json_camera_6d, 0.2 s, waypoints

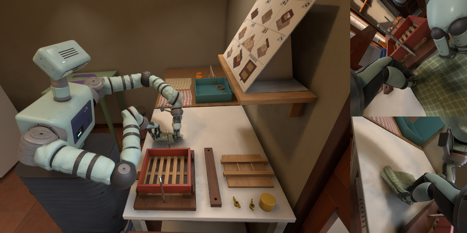R -109 107 979, 8 83 55, 86 -33 38, 0, tips 11 33 106, 17 45 106, 3 47 106. L 11 108 960, 8 83 55, -8 -54 84, 0, tips 13 -30 105, 20 -41 105, 4 -39 104. Base. Camera 1455, -8 -83 -55
{"right": {"position": [-0.109, 0.107, 0.979], "rotation": [-0.499, -0.443, 0.745, 0.863, -0.333, 0.380], "gripper": 0.000, "thumb": [0.011, 0.033, 0.106], "index": [0.017, 0.045, 0.106], "middle": [0.003, 0.047, 0.106]}, "left": {"position": [0.011, 0.108, 0.960], "rotation": [-0.993, 0.114, -0.022, -0.081, -0.544, 0.835], "gripper": 0.000, "thumb": [0.013, -0.030, 0.105], "index": [0.020, -0.041, 0.105], "middle": [0.004, -0.039, 0.104]}, "base": [0.000, 0.000, 0.000]}

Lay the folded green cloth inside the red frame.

{"right": {"position": [-0.113, 0.056, 0.958], "rotation": [-0.510, -0.438, 0.740, 0.856, -0.338, 0.390], "gripper": 0.000, "thumb": [0.015, 0.053, 0.099], "index": [0.016, 0.030, 0.100], "middle": [0.004, 0.041, 0.103]}, "left": {"position": [0.007, 0.057, 0.939], "rotation": [-0.989, 0.137, -0.058, -0.123, -0.538, 0.834], "gripper": 0.000, "thumb": [0.014, -0.048, 0.099], "index": [0.016, -0.030, 0.100], "middle": [0.004, -0.036, 0.103]}, "base": [0.000, 0.000, 0.000]}
